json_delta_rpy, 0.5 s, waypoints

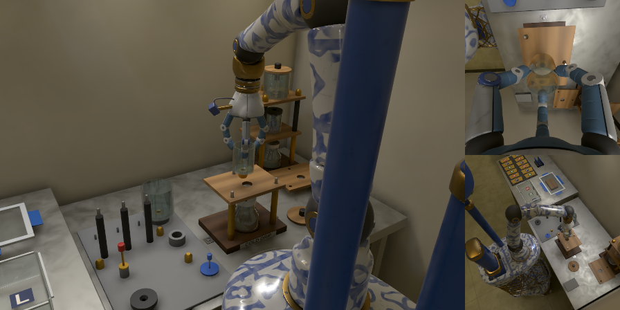R 439 -72 259, 0 1 -100, 84 -54 0, 50, tips 0 -33 146, 28 16 146, -28 16 146. Base. Camera -299 462 676, 75 -51 -43, -55 -84 3

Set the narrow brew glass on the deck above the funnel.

{"arm": {"position": {"x": -3.0, "y": -13.4, "z": -16.3}, "rotation": {"roll": -0.3, "pitch": 0.1, "yaw": 0.1}, "grip": 0.24, "thumb": {"thumb_x": 0.0, "thumb_y": 14.1, "thumb_z": -4.6}, "index": {"index_x": -18.0, "index_y": -9.0, "index_z": -7.0}, "middle": {"middle_x": 17.4, "middle_y": -10.4, "middle_z": -6.7}}, "base": {"forward": 0.0, "left": -0.2, "turn_left": 0.0}}
